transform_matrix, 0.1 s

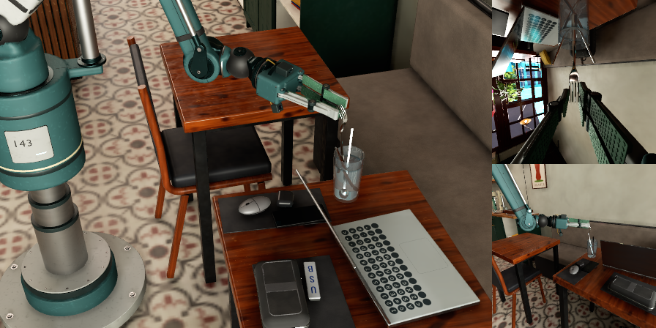R 553 802 1014, 79 61 -11, -61 79 3, 23. Camera 1881 273 1896, -78 18 -60, 24 97 -2
matrix: -0.106 -0.608 0.787 0.553 -0.048 0.794 0.607 0.802 -0.993 0.027 -0.113 1.014; gripper: 0.023

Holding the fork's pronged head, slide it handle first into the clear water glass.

matrix: -0.116 -0.605 0.787 0.554 -0.055 0.795 0.603 0.803 -0.992 0.027 -0.126 0.990; gripper: 0.016
